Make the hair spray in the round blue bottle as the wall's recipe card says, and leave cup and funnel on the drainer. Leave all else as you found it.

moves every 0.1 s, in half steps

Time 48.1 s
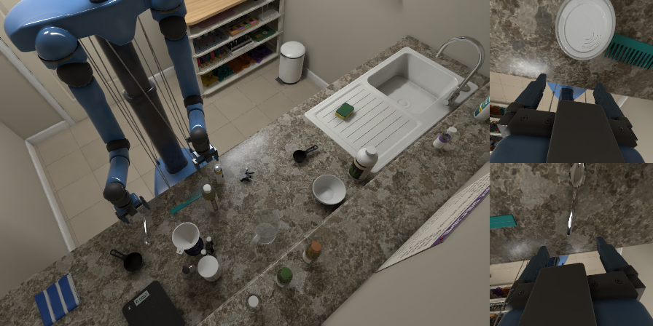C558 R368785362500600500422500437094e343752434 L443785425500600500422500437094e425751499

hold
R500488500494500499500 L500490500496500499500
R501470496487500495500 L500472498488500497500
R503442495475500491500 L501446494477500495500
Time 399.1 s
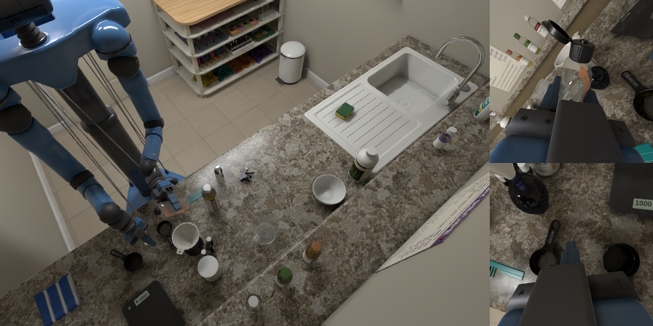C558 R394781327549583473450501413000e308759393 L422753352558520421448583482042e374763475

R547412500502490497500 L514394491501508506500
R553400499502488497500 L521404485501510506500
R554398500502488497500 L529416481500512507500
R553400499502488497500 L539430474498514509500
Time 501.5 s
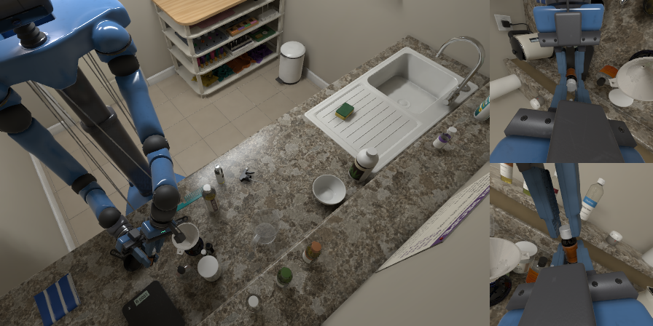C558 R415732299576508436452440436023e315755387 L415724306463581454564558550020e407708400

hold
hold
L500500500500500500514
hold
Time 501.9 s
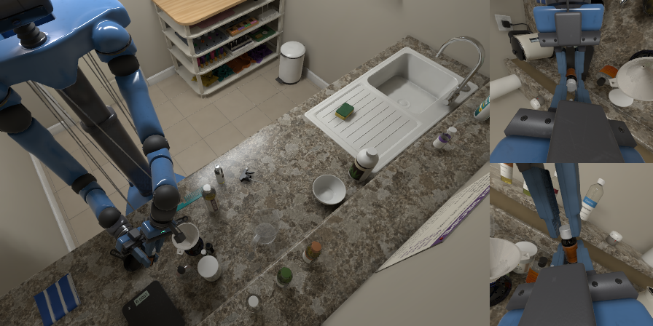C558 R415731299576508436452440436023e315755387 L415723306463581454564558550020e407708400

hold
hold
hold
hold
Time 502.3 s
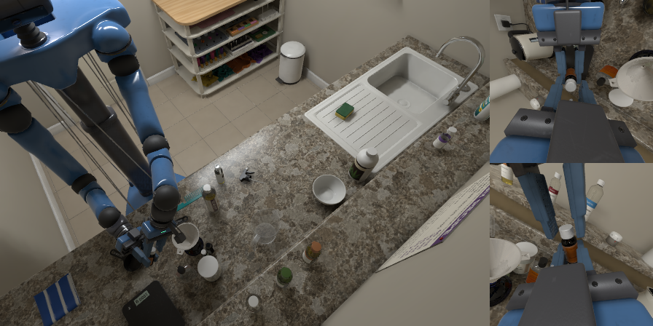C558 R415731299576507436452440436023e314755387 L415724306463581454564558550034e407708400

hold
hold
L499502502516466519500
L499504502532430538500
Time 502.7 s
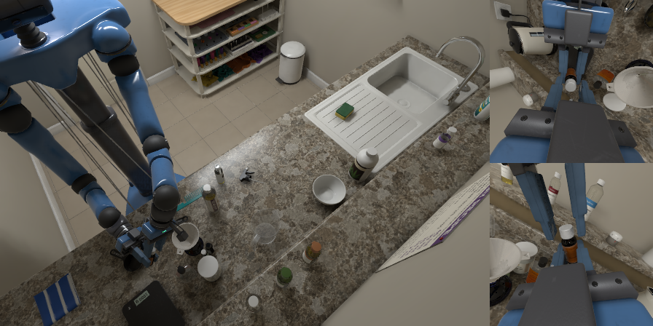C558 R415731299576508436452440436023e314755387 L415724306463581454548559565034e407708400

L500502500537418547500
L500500500537418547500
L500498500537418547500
L499498502537416547500
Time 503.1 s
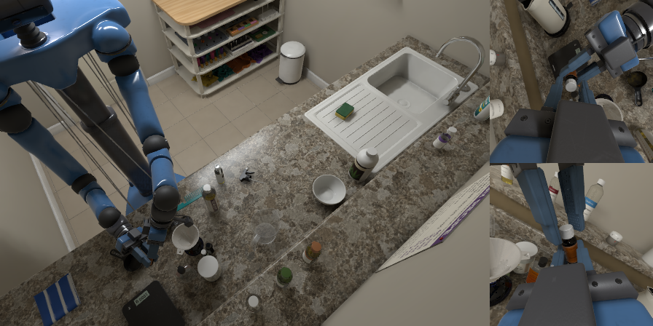C558 R415731299576508436452440436023e314755387 L415724306463581454478541589034e407708400

L499498502537416547500
L499500502537418547500
L500500500537418547500
L500500500539416548500
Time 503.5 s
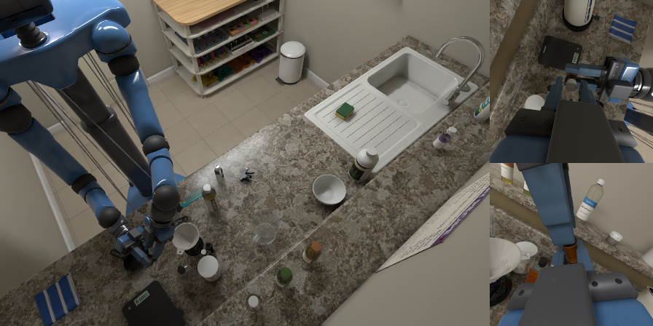C558 R415731299576508436452440436023e314755387 L415724306464581454420499560034e407709400

L500498500539418548500
L499498502537418547500
L499498502537418547500
L499500502537416547500
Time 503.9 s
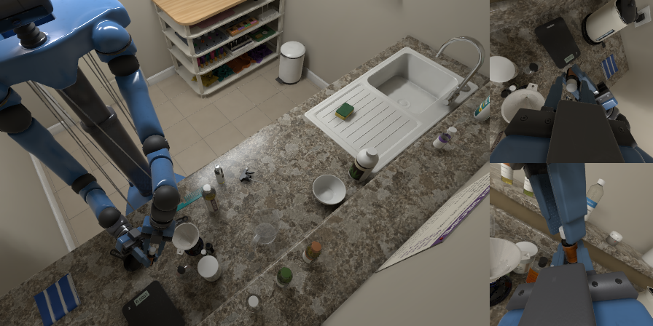C558 R415731299576508436452440436023e314755387 L415724306463581454410457497034e407708400

L500500500537416547500
L500500500537418547500
L500498500537418547500
L500498500537416547500
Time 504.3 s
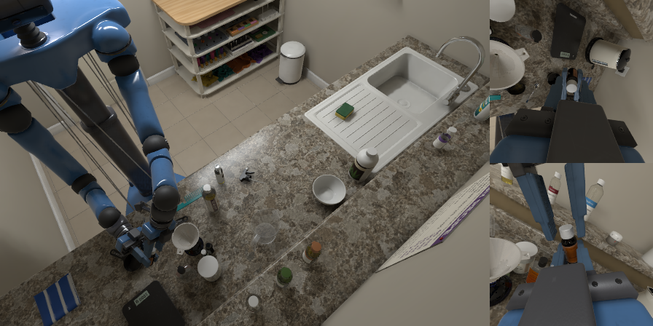C558 R415731299576508436452440436023e314755387 L415724306464581454452441435034e407708400

L499500502537416547500
L499500502537418547500
L500498500537418547500
L500498500537416547500
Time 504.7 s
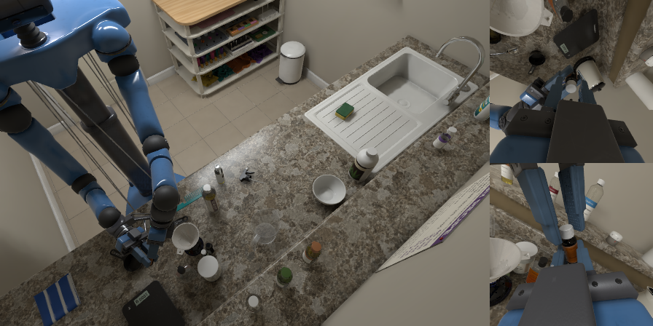C558 R415731299576508436452440436023e314755387 L415724306464581454522460411034e407708400

L499500502537416547500
L499500502534424545500
L500498500521452528500
hold
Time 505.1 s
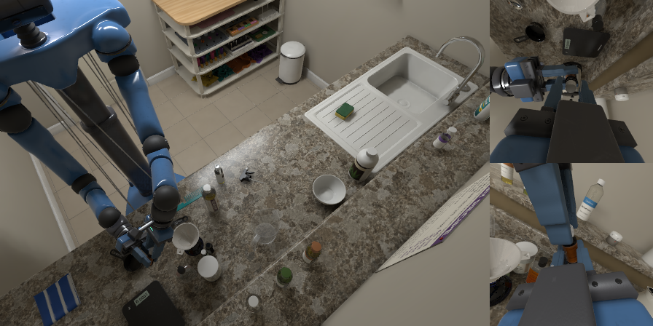C558 R415731299576508436452440436023e314755387 L415724306463581454567488427034e407708400

hold
hold
L499500502500500500494
hold
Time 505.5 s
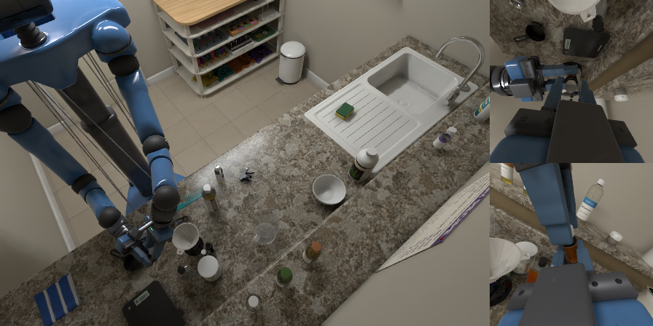C558 R415731299576508436452440436023e314755387 L415724306463581454567488427034e407708400

hold
hold
L500498500500500500494
L500498500500500500494
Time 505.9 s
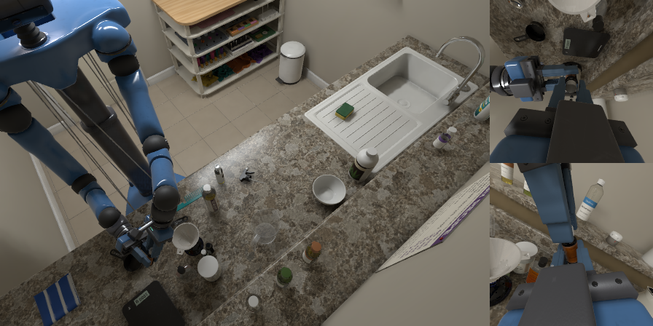C558 R415731299576508436452440436023e314755387 L415724306463581454567488427022e407708400

L500500500500500500494
L499500502500500500494
hold
hold
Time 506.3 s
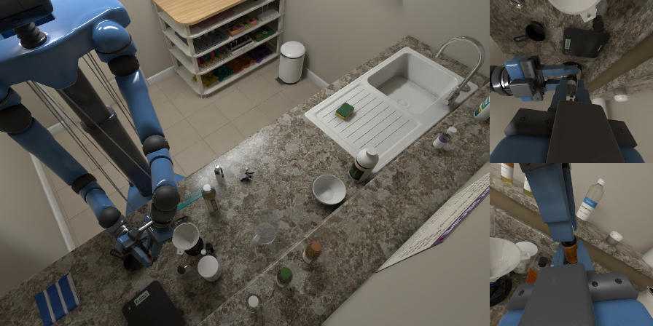C558 R415732299576508436452440436023e314755387 L415724306463581454567488427020e407708400

L500500500500500500494
hold
hold
L500498500484538478500
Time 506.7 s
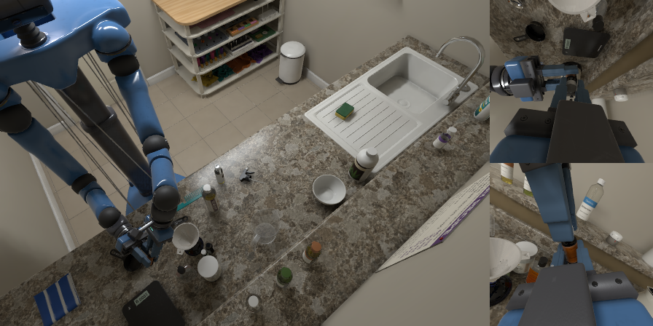C558 R415732299576508436452440436023e314755387 L415724306463581454564486424020e407708400

L500500500465576457500
L499500502460588450500
L499500502460586450500
L499500502461588449500
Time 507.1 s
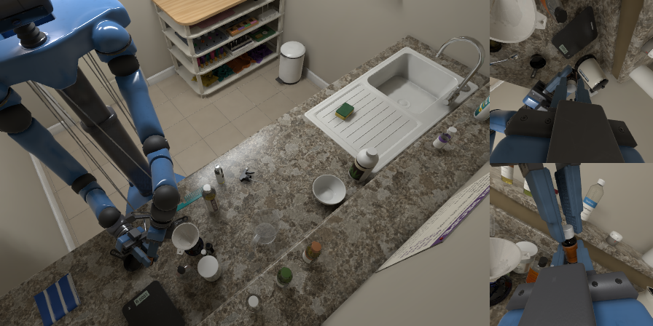C558 R415732299576508436452440436023e314755387 L415724306464581453494448415020e407709400

L499500502462588450500
L499500502462588450500
L499500502461590449500
L499500502462588450500
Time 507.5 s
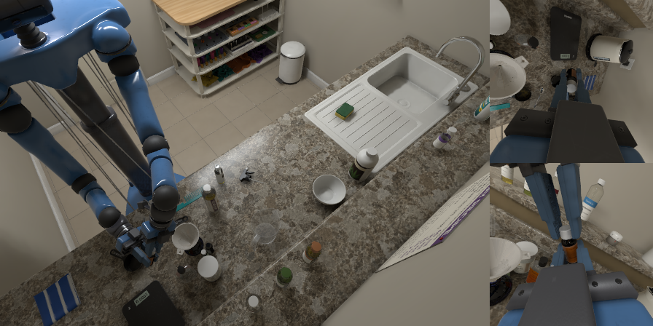C558 R415732299576508436452440436023e314755387 L415724306464581453427444460020e407709400

L499500502462588450500
L499500502462588450500
L500502503463586453500
L500502503470570460500
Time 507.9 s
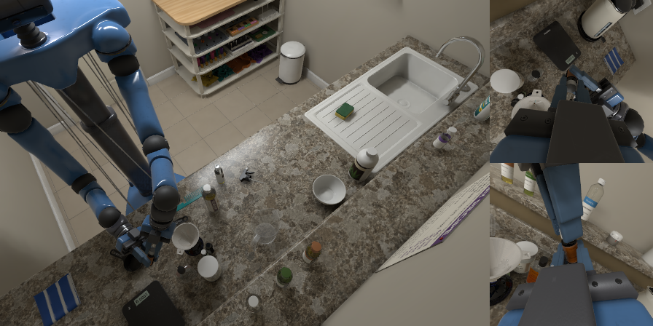C558 R415732299576508436452440436023e314755387 L415724305463580453408474528020e407709400

L500500503478550469500
L500500503483542475500
L500502503483542475500
L500502503483542475500
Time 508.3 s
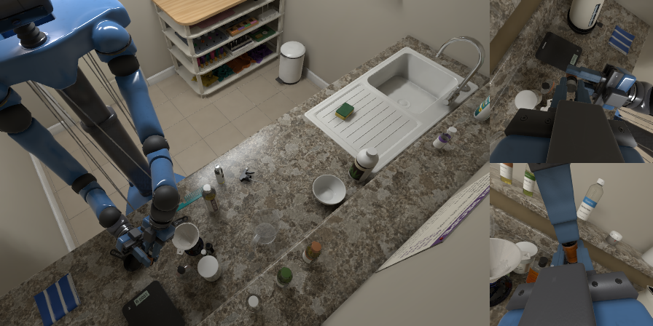C558 R415732299576507435451440436023e314755387 L415724305463580453419497558020e407709400

L500502503485540477500
L503502502489532482500
L503502502492522487500
R500500500500500500500 L500500500500500500500
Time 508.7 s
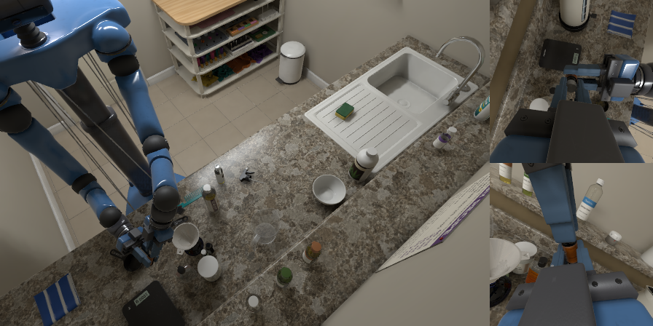C558 R415732299575507435451440437023e314755387 L415724305463580454431510572020e407708400

hold
R499498502
hold
hold
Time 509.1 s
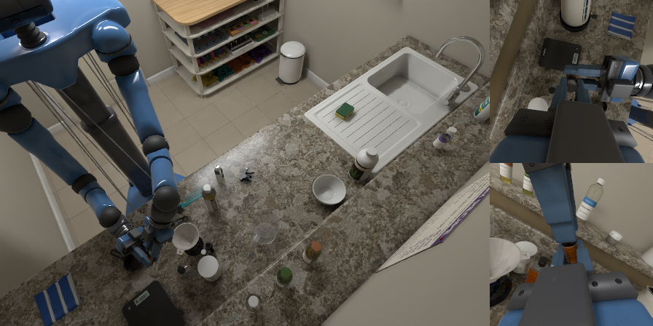C558 R415732299576508435452440436023e314755387 L415724305463580454430508571020e407708400

L499498502500498500514
hold
hold
hold
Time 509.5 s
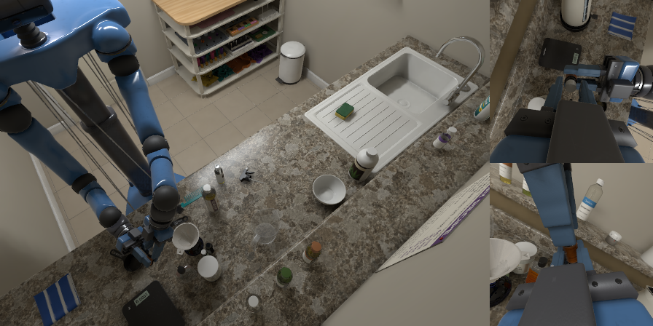C558 R415732299576507435451440437023e314755387 L415724306463581453429508570034e407709400

hold
L500500500
hold
hold
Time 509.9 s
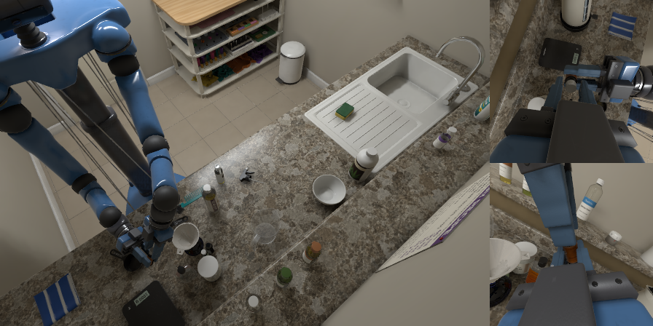C558 R415732299576507435451440437023e314755387 L415724305463581453429508570034e407709400

L502496501
L505488506
L509476514500500500503
L515462523498498503500
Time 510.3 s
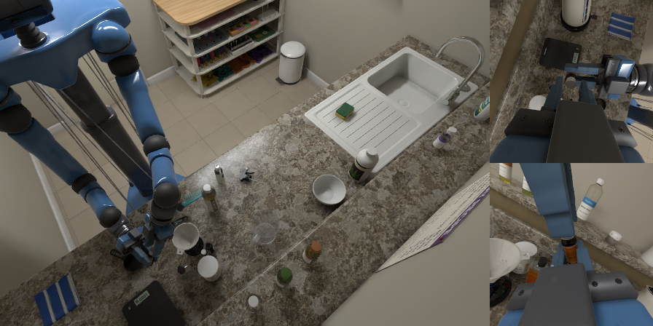C558 R415732299576507435451440436023e314755387 L416721307463580453429508570034e408708400

L520458527494494508500
L512476521485480521500
L499500512477466535500
L492514507471460543500
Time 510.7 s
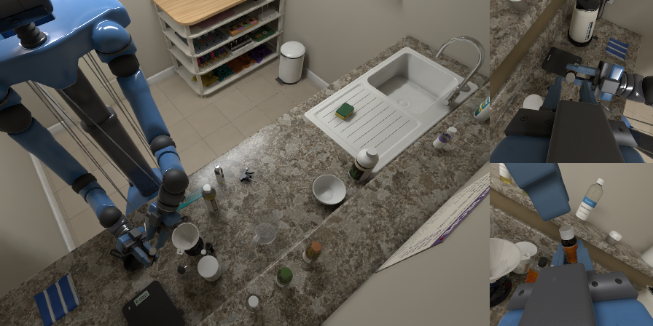C558 R415732299576507435451440436023e314756387 L418717311460566436416502555037e410718407

L491514506467458545500
L494514508467456545500
L496512509467456545500
L496512509465458544500
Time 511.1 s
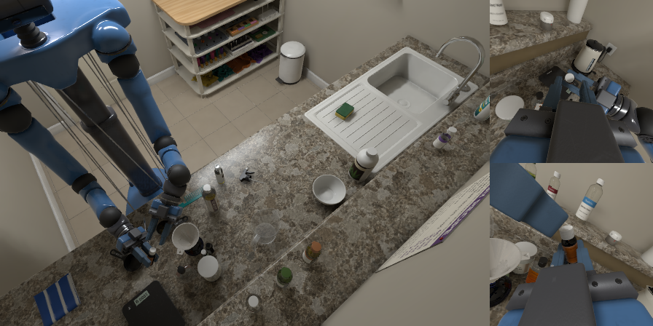C558 R415732299576507435451440436023e314755387 L417720313469534411405482527037e404739423

L497512510466460542500
L498510509475468534500
L500508507483478523500
L500504503491488513500
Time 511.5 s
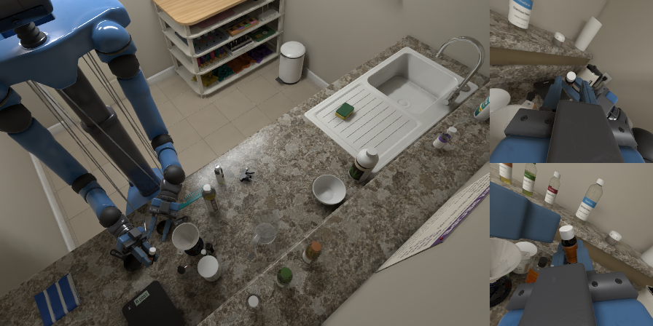C558 R415732299576507435451440437023e314755387 L417722315483513402407464511037e395750435

hold
hold
hold
L499502494
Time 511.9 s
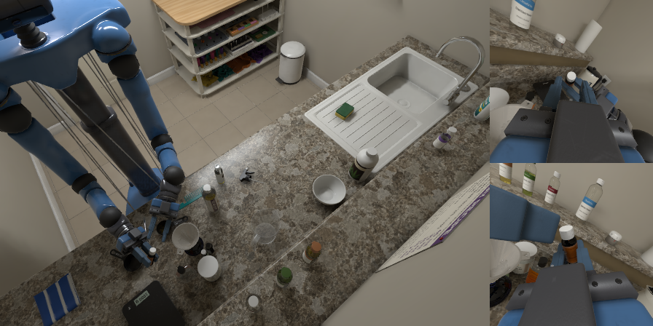C558 R415732299576507435451440436023e314755387 L417722314484512402408463511037e394751436

L496502485500500497500
L495504474
L493504465
L494506468
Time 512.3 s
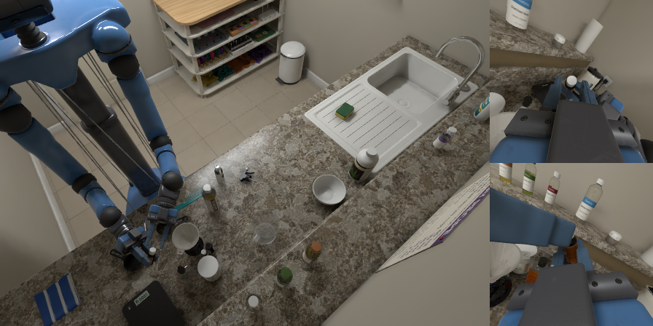C558 R415732299576507435451440437023e314755387 L416723308484512402407464511037e394749433

L495504474
L495502484
L499500492
hold
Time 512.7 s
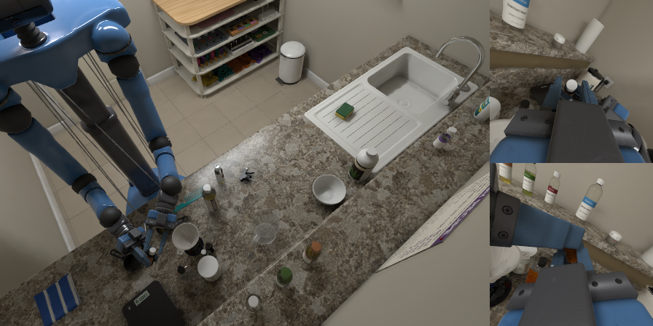C558 R415732299576507435451440437023e314755387 L415724305484512402407464511037e394747430

L500498500
hold
hold
L500498500500500500497
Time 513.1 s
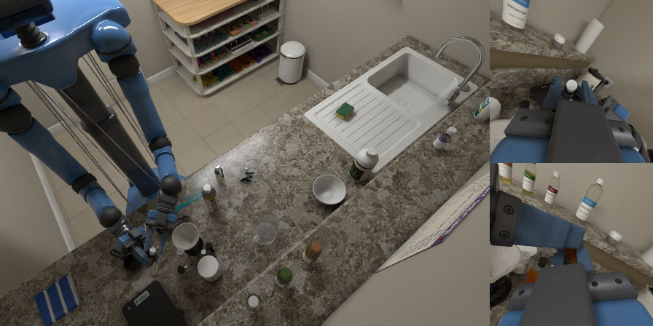C558 R415732299576507435451440436023e314755387 L415724305484512402407464511037e394747430

hold
hold
hold
L499500502500500500497
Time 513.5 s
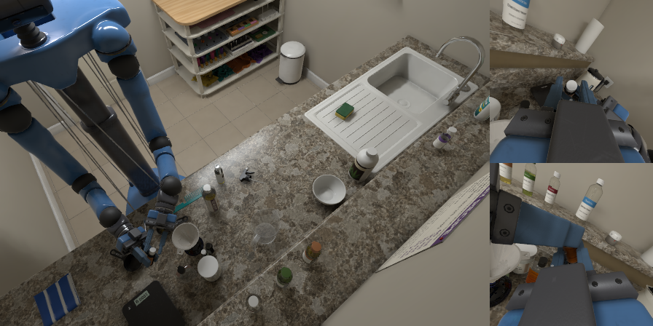C558 R415732299576507435451440437023e314755387 L415724305484512402407464511031e395747430

hold
L500500500498500499497
hold
L500500500500500500497
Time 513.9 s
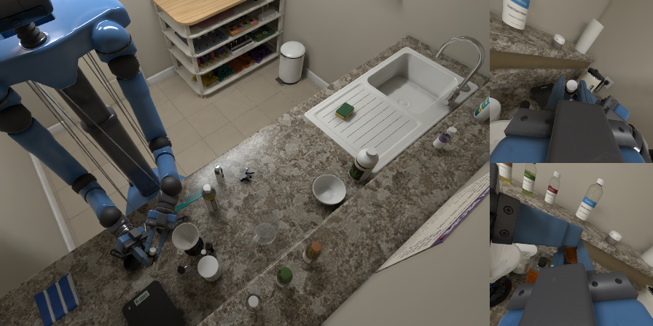C558 R415732299576507435451440437023e314755387 L415724305484512402407465511025e394747430

hold
L499498502500500500497
hold
L500500500500500500497
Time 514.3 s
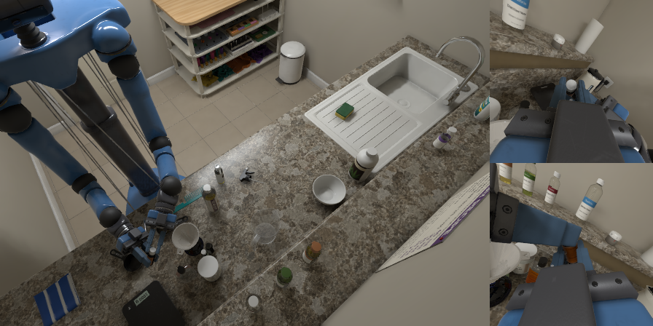C558 R415732299576507435451440437023e314755387 L415724305484512402407464511022e394747430

L500500500
hold
hold
R499498502500500500525
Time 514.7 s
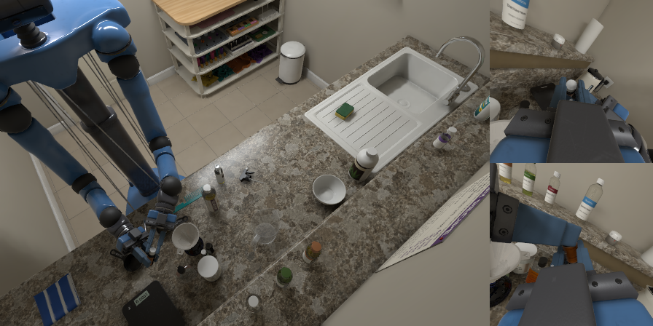C558 R415732299576507435451440436023e314755387 L415724305484512402407464511021e394747430

hold
hold
hold
R500500500
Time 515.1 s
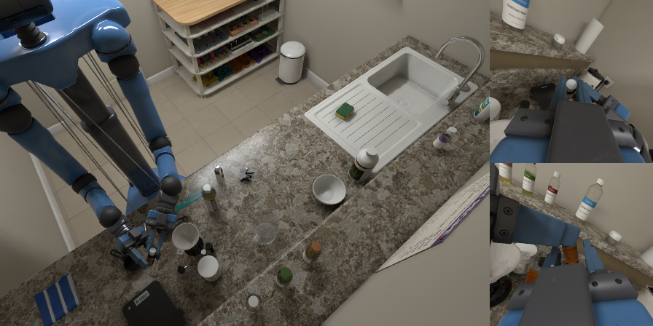C558 R415732299575507435451440437048e314755387 L415724305484512402407464511021e394747430

L500498500500500500497
hold
hold
hold
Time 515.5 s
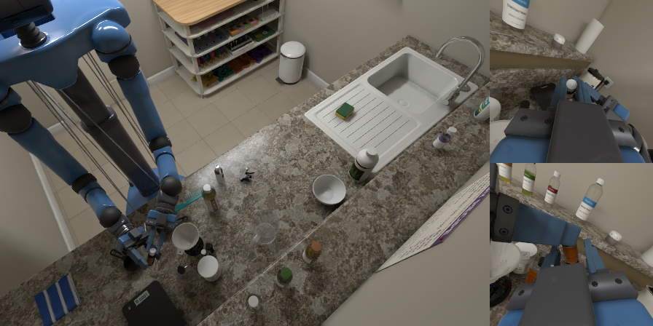C558 R415732299576507435451440436048e314755387 L415724305484512402407464511021e395747430

hold
hold
hold
R491498508
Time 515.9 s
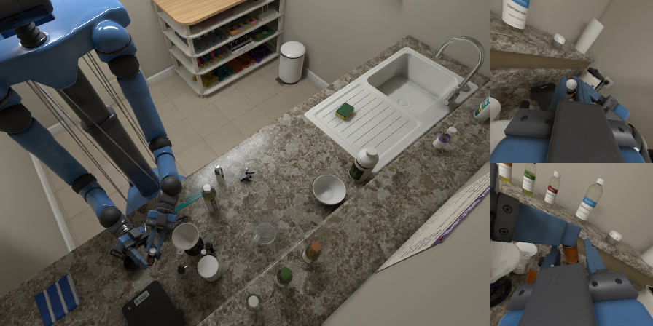C558 R415732299576507435451440436048e314755387 L415724305484512402407464511021e395747430

R480498517
R466496529
R457494538 L500498503
R463494533 L512498514502502497500
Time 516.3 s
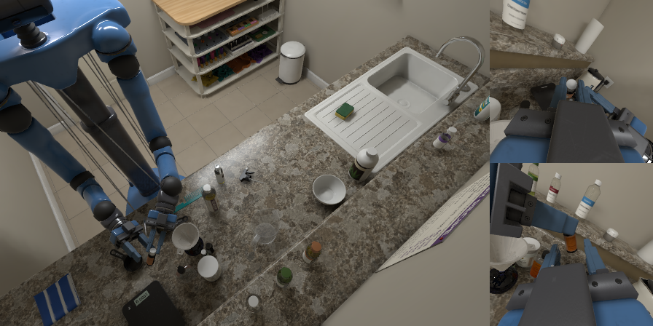C558 R407731306575508435451440436048e309758392 L416724305483512402407465511021e395747430

R475496521 L531500528504506495500
L557502544506510492500
R500502503 L579504558508514489500
L587502564509516487500
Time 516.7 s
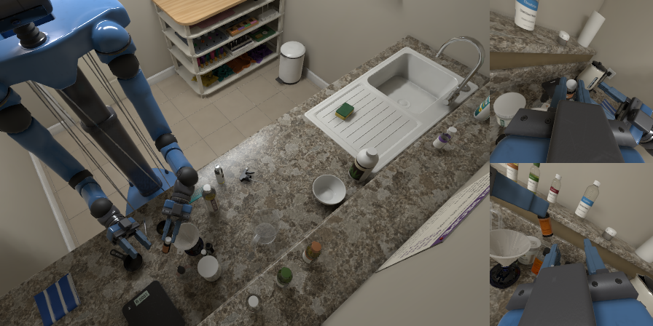C558 R405731308576508435451440436048e306759394 L429724316477519405406471517021e401746432

R502500501 L587504567509518484500
L586502568511522481500
L583502569514524481500
L583504566515524479500
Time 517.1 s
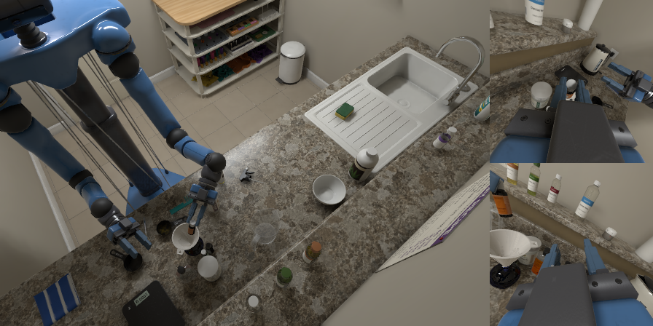C558 R405731308576507435451440436048e306759395 L448725331465531412407482531021e415741434

L583508563517526477500
L570518554517526477500
L554532542514524478500
L529550524513520479500
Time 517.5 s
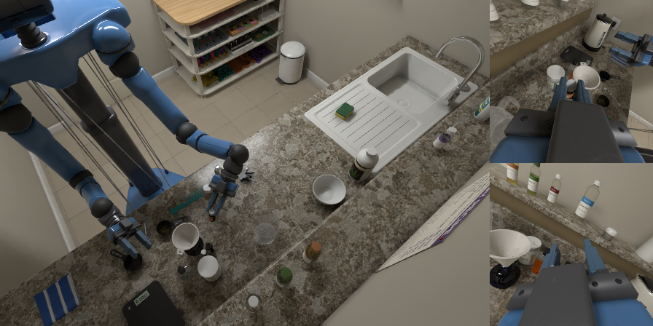C558 R405731308576508435451440436048e306759395 L463731342456547423412493547021e428730433

L508564509512518484500
L486578492511516486500
L470592480509512487500
L462600474508512489500
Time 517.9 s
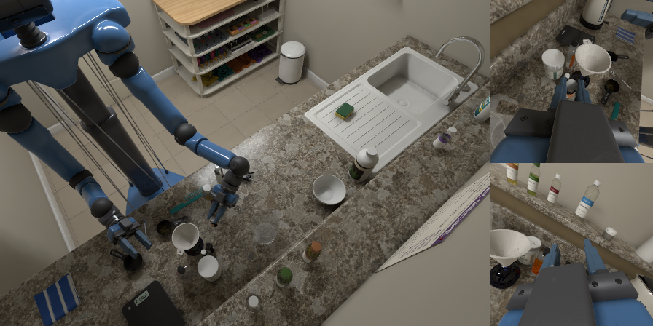C558 R405731308575507435451440436048e306759395 L459749339453557433417498556021e427729431

L463598473508512489500
L474584481506508492500
L486568492
L494558498501500498500
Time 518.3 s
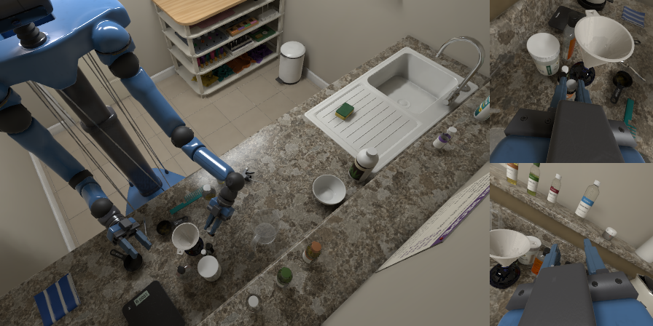C558 R405731308575508435451440436048e306759394 L454767336452561437420499561021e424730428

L499554502
L502552501
L500550500
L500542500
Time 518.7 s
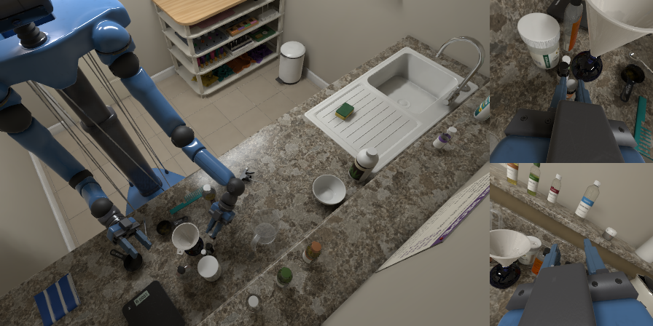C558 R405731308575507435451440436048e306759395 L454779336452561437420500561021e425729427

L500534500
L500524500
L500518500
L499512502
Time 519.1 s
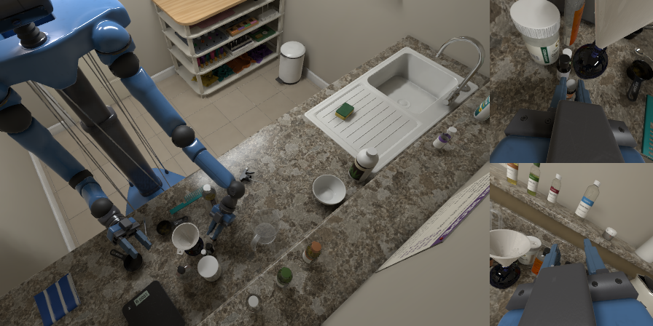C558 R405731308576507435451440436048e306759394 L454784336452561437420499560021e426726426

L502506501
hold
L500500500
hold
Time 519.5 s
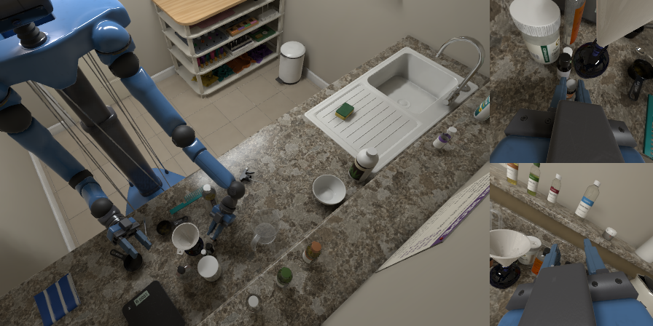C558 R405731308576507435451440436048e306759395 L454785336452562437420500560021e427726426

hold
L500500500500500500511
hold
hold
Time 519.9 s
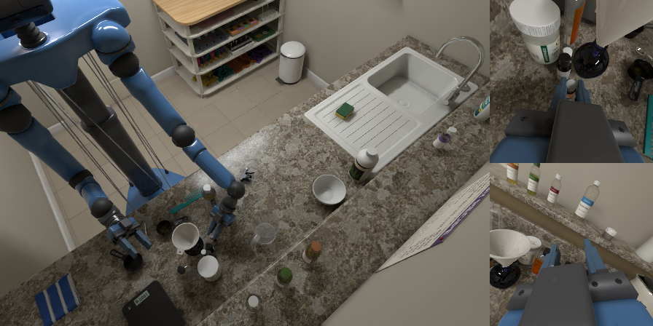C558 R405731308576507435451440436048e306759395 L454785336452561437420500560023e427725425

hold
hold
hold
hold
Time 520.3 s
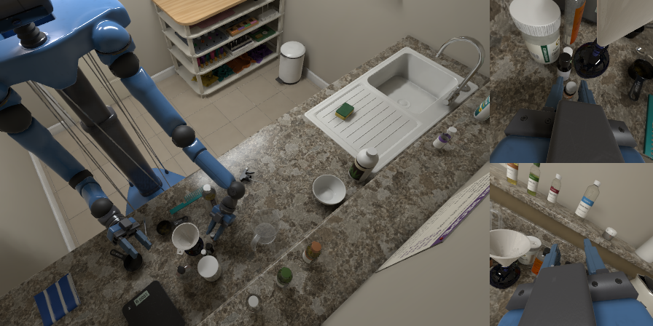C558 R405731308576507435451440436048e306759395 L454785336452562437420500560032e427725425

hold
hold
hold
R494512511506498502540 L506492509
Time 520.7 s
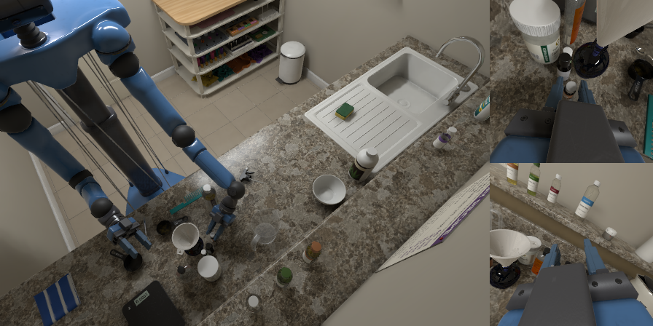C558 R405731308576508435451440436048e306759395 L454785336452562437420500560032e427725425

R488530526513498502540 L514482518
R481552546524498505540 L526470532
R475572561533496509540 L536458542
R472580569534494511538 L552452548
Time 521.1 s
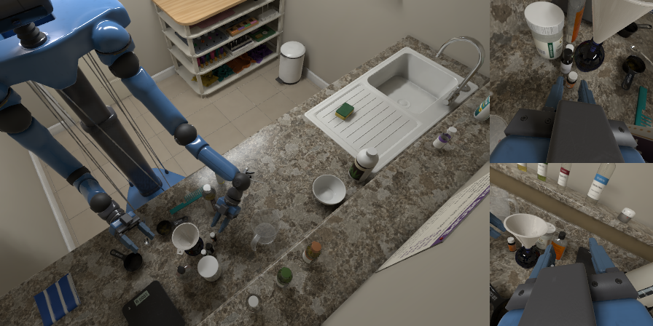C558 R400744319576524440456452424075e300761400 L461777343452562437420500560032e428729430

R472582571537494510500 L560452547
R473584570537494510500 L561452545
R472584569537494510500 L556450542
R471582570539494511500 L539450528
